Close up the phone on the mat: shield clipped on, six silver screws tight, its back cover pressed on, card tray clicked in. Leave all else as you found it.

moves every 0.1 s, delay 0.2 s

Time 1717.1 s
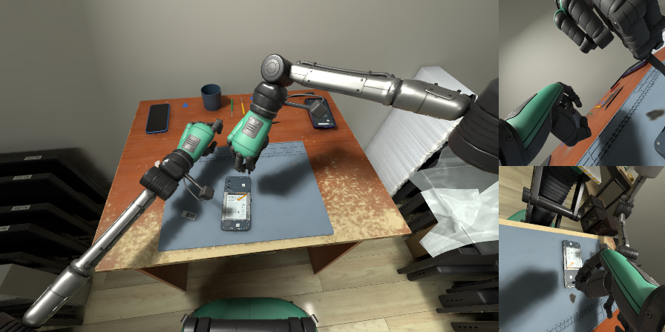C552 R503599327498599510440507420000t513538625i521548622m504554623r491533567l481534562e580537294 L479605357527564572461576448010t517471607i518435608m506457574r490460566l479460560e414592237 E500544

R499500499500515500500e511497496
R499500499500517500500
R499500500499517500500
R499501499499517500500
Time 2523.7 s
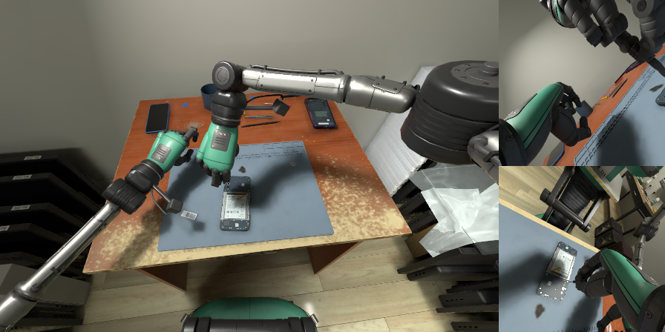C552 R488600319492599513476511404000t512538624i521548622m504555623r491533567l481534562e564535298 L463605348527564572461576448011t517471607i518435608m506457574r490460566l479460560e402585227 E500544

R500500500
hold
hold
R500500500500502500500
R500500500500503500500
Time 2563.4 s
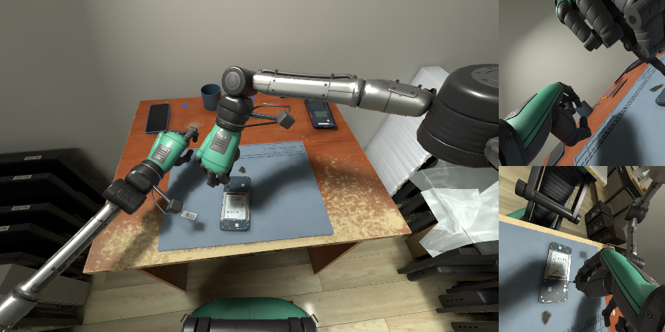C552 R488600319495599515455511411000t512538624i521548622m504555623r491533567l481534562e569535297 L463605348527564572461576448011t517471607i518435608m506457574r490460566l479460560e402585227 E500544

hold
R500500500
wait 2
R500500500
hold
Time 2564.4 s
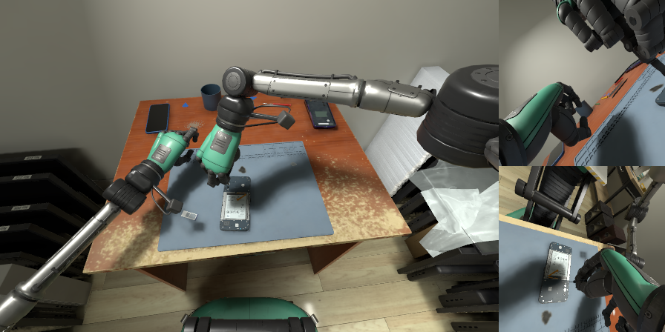C552 R488601319495599515455511411000t512538624i521548622m504555623r491533567l481534562e569536297 L463605348527564572461576448011t517471607i518435608m506457574r490460566l479460560e402585227 E500544

R501501500499504500500
R500501500499508499500
R500501499500512499500e507496499
R499501499500514500500
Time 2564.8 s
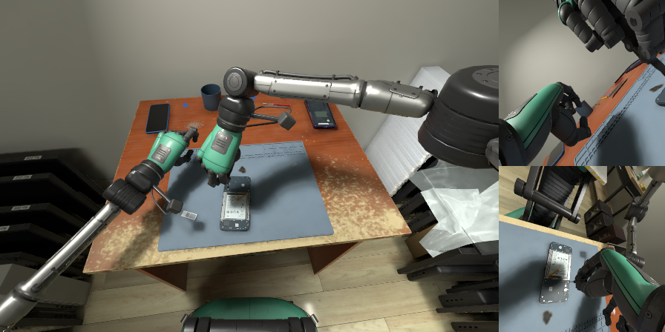C552 R488601319495599514452510413000t512538624i521548622m504555623r491533567l481534562e570536297 L463605348527564572461576448011t517471607i518435608m506457574r490460566l479460560e402585227 E500544

R499501499500515500500
R499501499499515500500
R499501499500513500500
R500501499500511500500
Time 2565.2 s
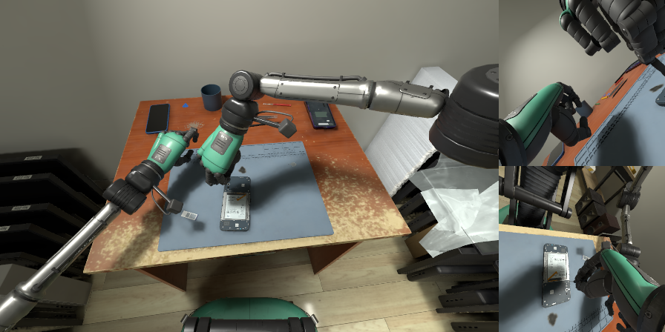C552 R488601319499599515435510425000t512538624i521548622m504555623r491533567l481534562e574535296 L463605349527564572461576448011t517471607i518435608m506457574r490460566l479460560e402586228 E500544

hold
hold
R500501500500501500500
hold
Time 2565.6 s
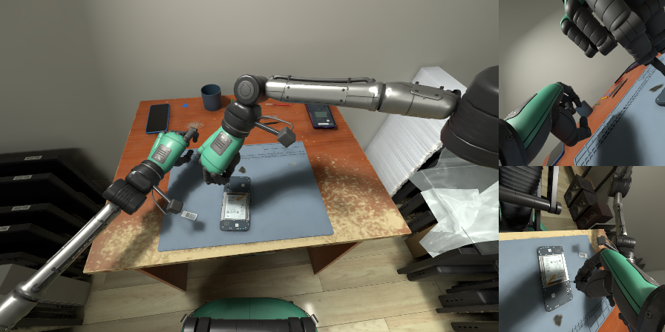C552 R488601318500599515428510432000t512538624i521548622m504555623r491533567l481534562e576534296 L463605348527564572461576448011t517471607i518435608m506457574r490460566l479460560e402586227 E500544

hold
hold
hold
R500501500499503500500
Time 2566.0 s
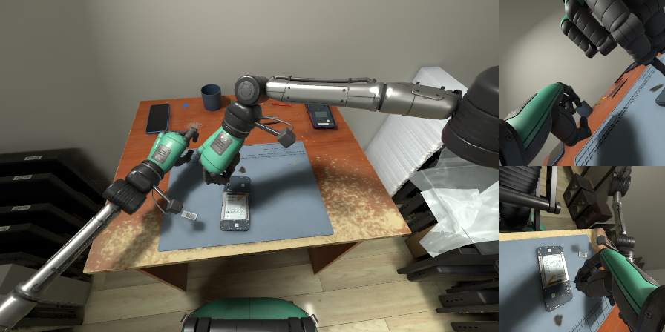C552 R488601319500599515427510432000t512538624i521548622m504555623r491533567l481534562e576534296 L463605348527564572461576448011t517471607i518435608m506457574r490460566l479460560e402586227 E500544

R500501500499507499500
R500501499500512499500e506494499
R499500499500514500500
R499500499500513500500
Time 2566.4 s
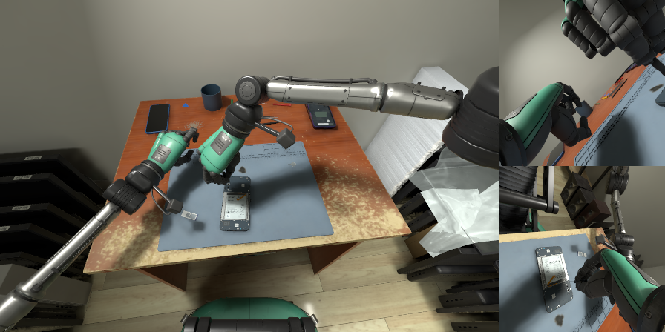C552 R488601319501599514423510437000t512538624i521548622m504555623r491533567l481534562e577534295 L463605349527564572461576448011t517471607i518435608m506457574r490460566l479460560e402586227 E500544

R499501500500511500500
hold
hold
hold
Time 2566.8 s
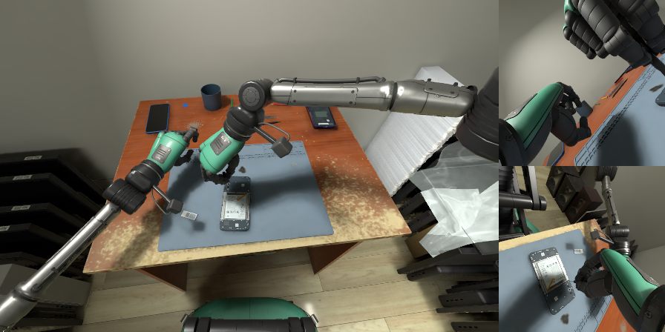C552 R487601318504599514413510451000t512538624i521548622m504555623r491533567l481534562e579532295 L463605348527564572461576448011t517471607i518435608m506457574r490460566l479460560e402585227 E500544

R501501500500496500500
R501500500500492500500
R501500499500489500500
R500500500500489500500
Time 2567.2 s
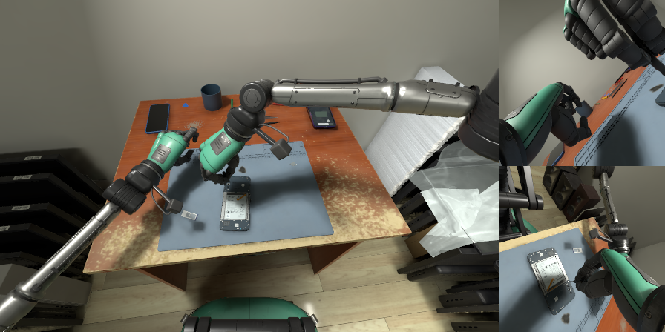C552 R487601318503599514415510449000t512538624i521548622m504555623r491533567l481534562e579533295 L463605348527564572461576448011t517471607i518435608m506457574r490460566l479460560e402585227 E500544

R500499500500492500500
R501498500500493500500
R501497500500487500500e491498503
R500497501500477500500
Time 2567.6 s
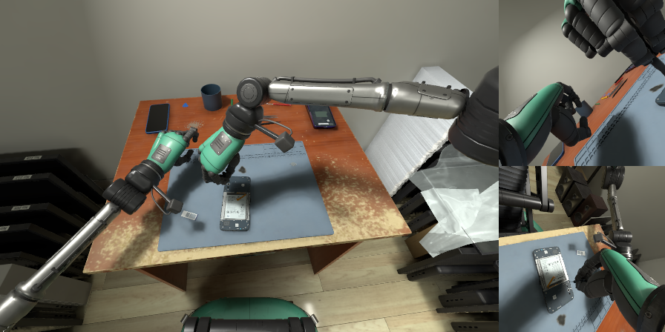C552 R487600318501599515422510438000t512538624i521548622m504555623r491533567l481534562e577534295 L463605348527564572461576448011t517471607i518435608m506457574r490460566l479460560e402585227 E500544

R500498502501465500500
R501500502501457500500
R502500502501459500500e469501505
R501500502500467500500
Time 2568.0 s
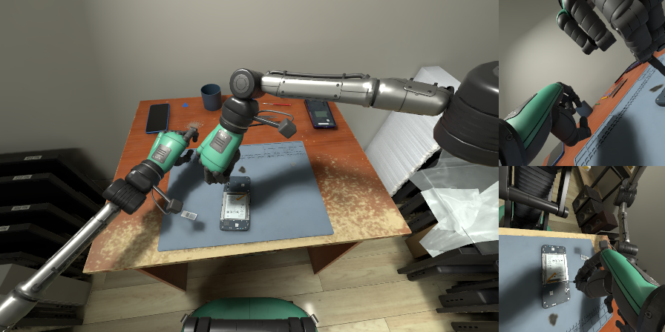C552 R488600319496599515450511414000t512538624i521548622m504555623r491533567l481534562e569535297 L463605348527564572461576448011t517471607i518435608m506457574r490460566l479460560e402585227 E500544

hold
R500501500500496500500
R501500500501505500500
R501501499500507500500
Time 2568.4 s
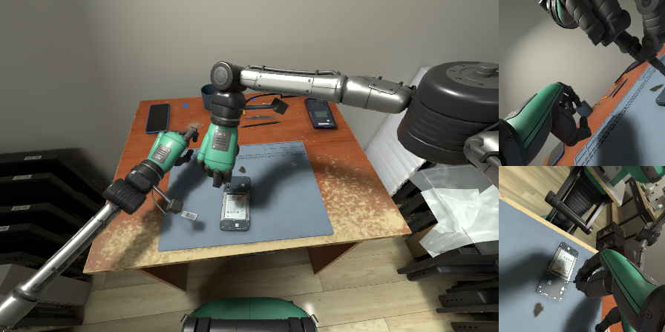C552 R488600319490599512484510402000t512538624i521548622m504555623r491533567l481534562e562535298 L463605348527564572461576448011t517471607i518435608m506457574r490460566l479460560e402585227 E500544

hold
hold
hold
R500498500 L500499510
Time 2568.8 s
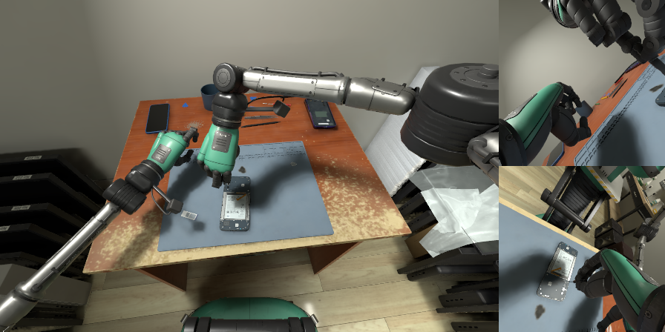C552 R488600319491599513478510403000t512538624i521548622m504555623r491533567l481534562e564536298 L463605348527564572461576448011t517471607i518435608m506457574r490460566l479460560e402585227 E500544

R501496501501500501500 L501499520
R502497506501499501500 L502499527
R502499511500498500500 L502499525
R502500518500496500500 L501499516
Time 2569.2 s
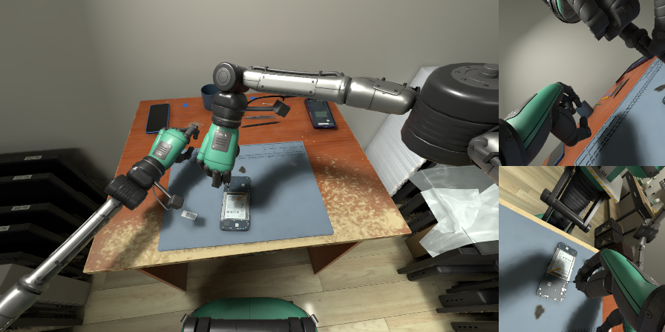C552 R488599320490599513478511403000t512538624i521548622m504555623r491533567l481534562e564535298 L464605354527564572461576448011t517471607i518435608m506457574r490460566l479460560e402585234 E500544

R502500522500494500500
R502500521500495500500
R501500515500497500500
R501501508501500500500e494497501
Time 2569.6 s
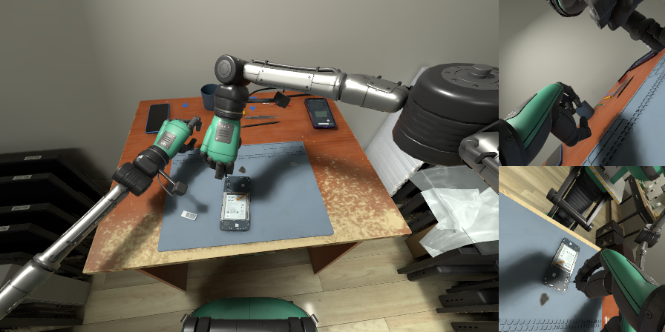C552 R489599327490599512484511402000t512538624i521548622m504555623r491533567l481534562e558536298 L464605359527564572461576448011t517471607i518435608m506457574r490460566l479460560e403585238 E500544

R501501503501502500500
R500501500501504500500
R500500499500505500500
R500500499500504500500
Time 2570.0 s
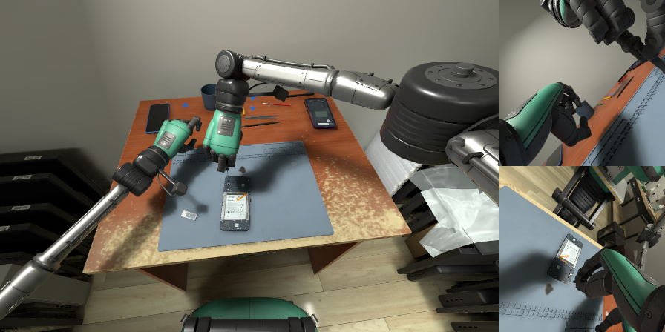C552 R489600330490599513484511402000t512538624i521548622m504555623r491533567l481534562e557535298 L464605359527564572461576448011t517471607i518435608m506457574r490460566l479460560e403585238 E500544

R500500499500504500500
hold
hold
hold
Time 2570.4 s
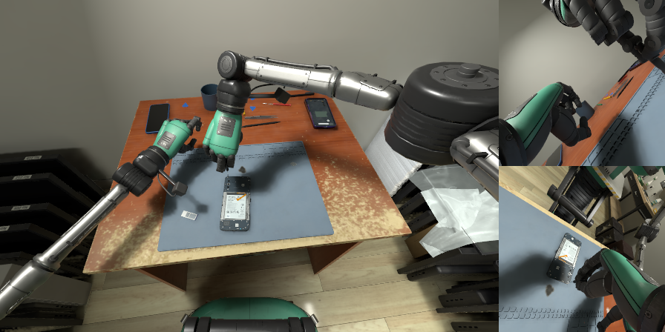C552 R489600330491599514478511403000t512538624i521548622m504555623r491533567l481534562e559535298 L464605359527564572461576448011t517471607i518435608m506457574r490460566l479460560e403585238 E500544

L499500494
L499500489
L498500486
R500499500 L498499487
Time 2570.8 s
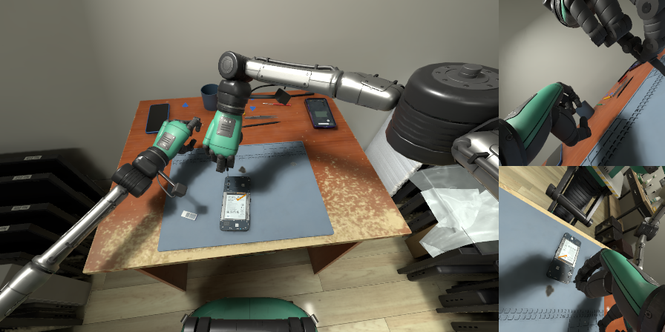C552 R489600330491599514478511403000t512538624i521548622m504555623r491533567l481534562e559535298 L464605356527564572461576448011t517471607i518435608m506457574r490460566l479460560e403585236 E500544

L499500491
hold
hold
hold
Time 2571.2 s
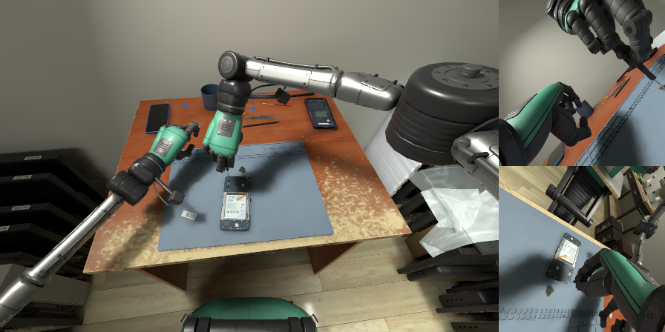C552 R489600330491599514478511403000t512538624i521548622m504555623r491533567l481534562e559535298 L463605353527564572461576448011t517471607i518435608m506457574r490460566l479460560e402585232 E500544

R500501499500502500500
R500501499500503500500
R500501499500503500500
R500500500
hold
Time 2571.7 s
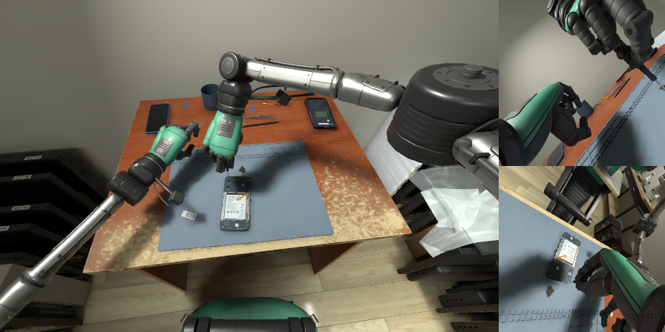C552 R489600330491599514475511404000t512538624i521548622m504555623r491533567l481534562e559536298 L463605353527564572461576448011t517471607i518435608m506457574r490460566l479460560e402585232 E500544

hold
hold
hold
R500500499499502500500
R500499499499503500500
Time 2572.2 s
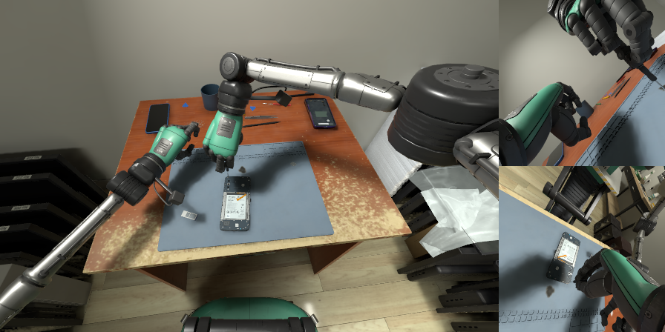C552 R489600330491599514474511404000t512538624i521548622m504555623r491533567l481534562e560536298 L463605353527564572461576448011t517471607i518435608m506457574r490460566l479460560e402585232 E500544

R500499499500503500500
hold
R500500500
hold
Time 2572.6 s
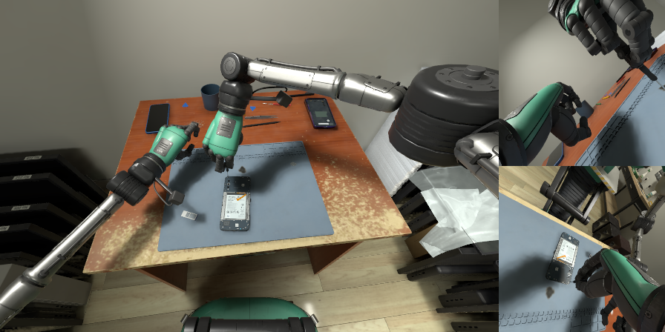C552 R489600330492599514471511405000t512538624i521548622m504555623r491533567l481534562e560536298 L463605353527564572461576448011t517471607i518435608m506457574r490460566l479460560e402585232 E500544

hold
R500500500500502500500
R500500500500503500500
R500499500500503500500
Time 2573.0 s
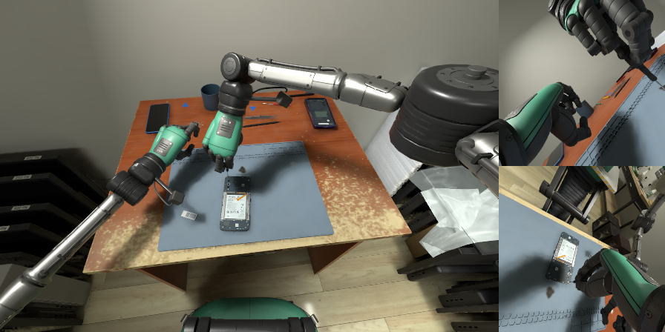C552 R489600330492599514470511405000t512538624i521548622m504555623r491533567l481534562e560536298 L463605353527564572461576448011t517471607i518435608m506457574r490460566l479460560e402585232 E500544

hold
hold
R500500499
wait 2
R500500500500502500500
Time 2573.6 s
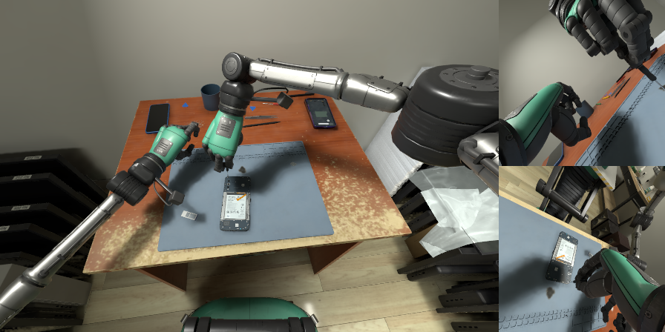C552 R489600330492599514468511406000t512538624i521548622m504555623r491533567l481534562e561536298 L463605353527564572461576448011t517471607i518435608m506457574r490460566l479460560e402585232 E500544

R499500500500503500500
R500499500500503500500
R500499499
hold
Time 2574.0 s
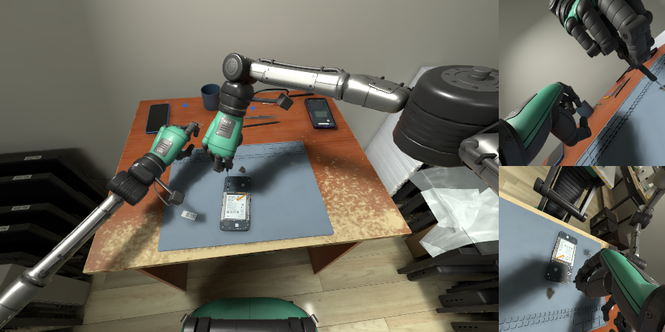C552 R489600330493599514465511407000t512538624i521548622m504555623r491533567l481534562e562536298 L463605353527564572461576448011t517471607i518435608m506457574r490460566l479460560e402585232 E500544

R500500500
hold
R500500500500501500500
R500500500500503500500
R500500500500503500500
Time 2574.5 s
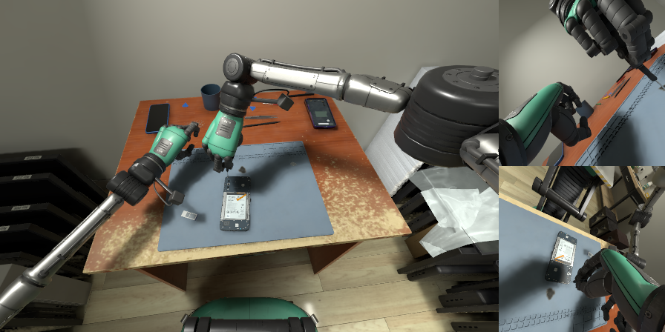C552 R489600330493599514464511407000t512538624i521548622m504555623r491533567l481534562e562536298 L463605353527564572461576448011t517471607i518435608m506457574r490460566l479460560e402585232 E500544

hold
hold
hold
R500499499500502500500
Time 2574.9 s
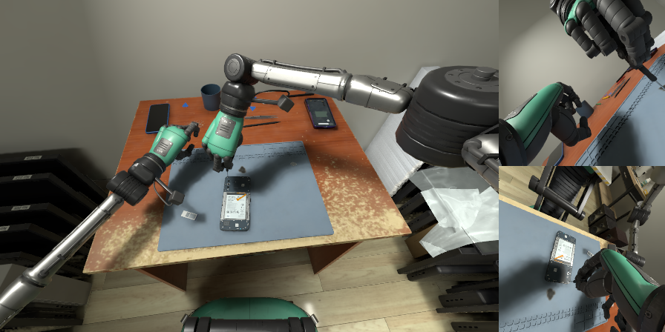C552 R489600330493599515462511408000t512538624i521548622m504555623r491533567l481534562e563536298 L463605353527564572461576448011t517471607i518435608m506457574r490460566l479460560e402585232 E500544

R500499499500504500500
hold
hold
R499500500500502500500
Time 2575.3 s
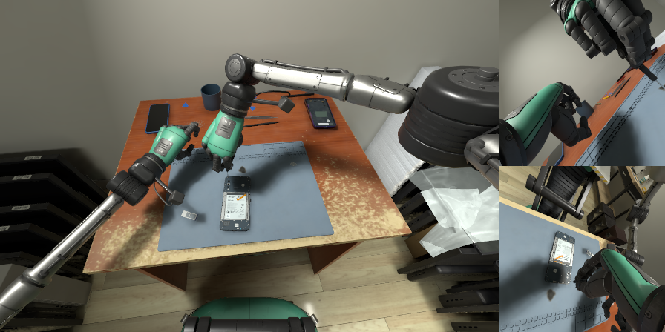C552 R489600329494599515458511410000t512538624i521548622m504555623r491533567l481534562e564536298 L463605353527564572461576448011t517471607i518435608m506457574r490460566l479460560e402585232 E500544

R499500500500504500500
hold
hold
hold
